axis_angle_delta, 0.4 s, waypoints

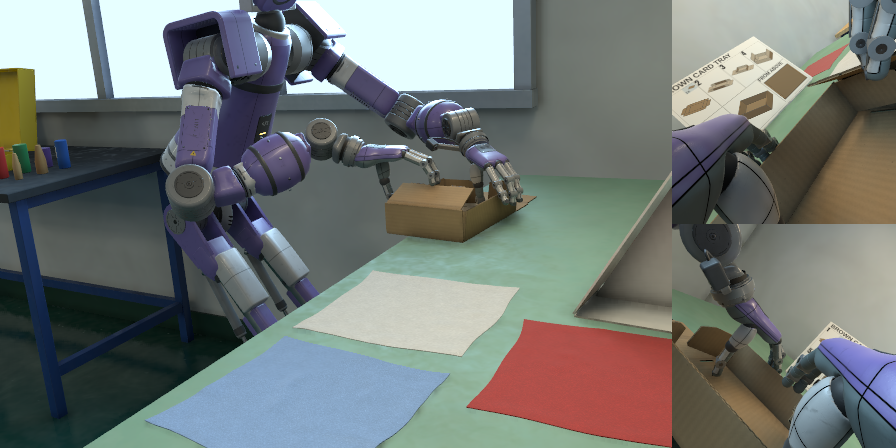R 484 -93 878, 49 12 -86, 82 26 50, 86, tips 16 -3 125, 21 96 126, 4 99 125, -13 94 122. L 622 -4 835, 26 -22 -94, -71 62 -34, 96, tips 15 8 123, 22 -110 122, 4 -105 125, -12 -105 122. Base. Camera 1123 -1445 1228, -51 82 -27, 86 51 -8

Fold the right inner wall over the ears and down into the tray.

right position: 0.2 0.1 -0.2; rotation: -0.03 0.93 0.36 0.3; gripper: 8.5; thumb: -0.1 0.1 0.0; index: 0.0 0.0 0.0; middle: 0.0 0.0 0.0; ring: 0.0 -0.1 0.0
left position: -0.1 -0.3 -1.2; rotation: -0.47 -0.20 -0.86 1.5; thumb: 0.0 0.6 -0.1; index: -0.1 0.4 0.2; middle: 0.0 0.0 0.0; ring: 0.0 -0.1 0.0
base: 0.0 0.0 0.0
